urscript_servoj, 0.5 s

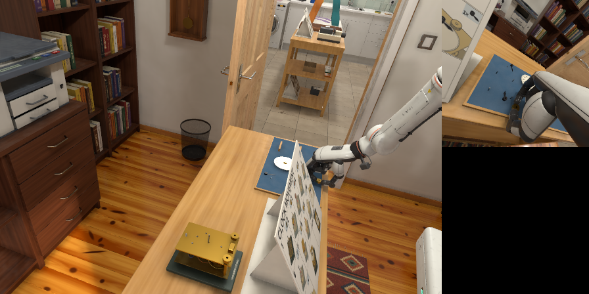R joints 51 36 119 91 32 -148, 482 -341 820, 5 -1 -100, 100 -8 5, 5, tips 25 46 154, 26 83 156, 9 62 92, -14 58 82, -31 59 74. Torso joints 572. Base. Camera 445 685 1537, 35 -77 -54, -87 -47 10
servoj([0.8871, 0.6305, 2.0743, 1.5906, 0.5570, -2.5813])
rq_move(245)
set_thumb([0.025, 0.046, 0.154])
set_index([0.026, 0.083, 0.156])
set_middle([0.009, 0.062, 0.092])
set_ring([-0.014, 0.058, 0.082])
set_little([-0.031, 0.059, 0.074])
set_torso([0.572])
set_base([0.000, 0.000, 0.0000])

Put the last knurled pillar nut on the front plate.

servoj([0.7929, 0.5241, 2.0315, 1.2828, 0.4987, -2.1573])
rq_move(255)
set_thumb([0.025, 0.052, 0.153])
set_index([0.026, 0.079, 0.155])
set_middle([0.009, 0.063, 0.089])
set_ring([-0.014, 0.060, 0.080])
set_little([-0.030, 0.059, 0.073])
